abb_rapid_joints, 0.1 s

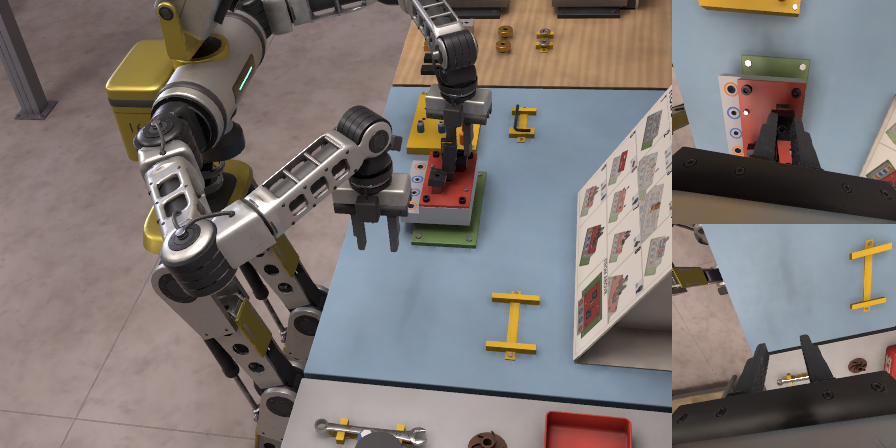R joints 97 64 -80 112 -81 104 -41, 395 -280 1079, 0 0 -100, 100 0 0, 40. L joints 96 23 -96 87 -84 88 -36, 478 77 1001, 0 1 -100, 99 -16 0, 18. Torso joints 441. Base. Camera 670 -1291 2017, -24 72 -65, 97 22 -12
T_ROB_R: MoveAbsJ [96.6,63.6,-79.7,111.8,-81.0,103.8,-40.7], vmax, fine, tool0;
T_ROB_R: g_MoveTo 40.3;
T_ROB_L: MoveAbsJ [96.0,23.5,-95.6,86.7,-84.4,87.5,-36.2], vmax, fine, tool0;
T_ROB_L: g_MoveTo 17.6;
Set_torso [440.7];
Set_base [0.0,0.0,0.0];

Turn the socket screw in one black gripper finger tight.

T_ROB_L: MoveAbsJ [96.4,23.7,-96.0,87.5,-84.3,87.1,-9.4], vmax, fine, tool0;
